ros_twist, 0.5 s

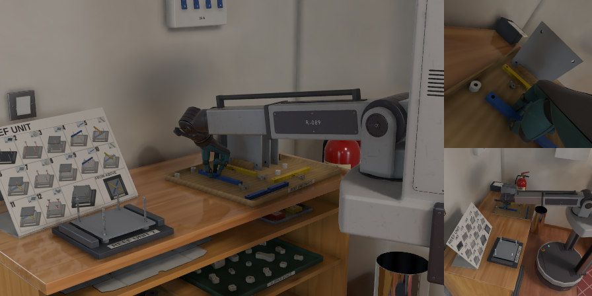R 690 -297 23, 0 0 -100, -30 -96 0, 11, tips 16 34 122, 24 60 122, 7 60 123, -8 28 69, -16 29 61. Base. Camera -214 1448 627, 43 -86 -25, -90 -45 -1

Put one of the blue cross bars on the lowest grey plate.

twist: {linear: {x: 0.002, y: 0.068, z: 0.065}, angular: {x: -0.01, y: 0.01, z: 0.29}}
gripper: {position: 0.000}
thumb: {thumb_x: 0.000, thumb_y: 0.000, thumb_z: 0.000}
index: {index_x: 0.000, index_y: 0.000, index_z: 0.000}
middle: {middle_x: 0.000, middle_y: 0.000, middle_z: 0.000}
ring: {ring_x: 0.000, ring_y: 0.000, ring_z: 0.000}
little: {little_x: 0.000, little_y: 0.000, little_z: 0.000}
cmd_vel: {linear: {x: 0.000, y: 0.000}, angular: {z: 0.000}}
